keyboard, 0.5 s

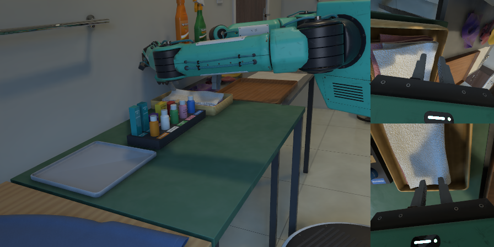R 109 336 1396, -10 98 -18, 47 20 86, 24. L -67 342 1486, 31 77 56, 37 -64 68, 24. Base. Camera 1173, -2 33 94, 100 6 0

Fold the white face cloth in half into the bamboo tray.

R> a4 r11 s8 i1 l1 L> a4 r11 s8
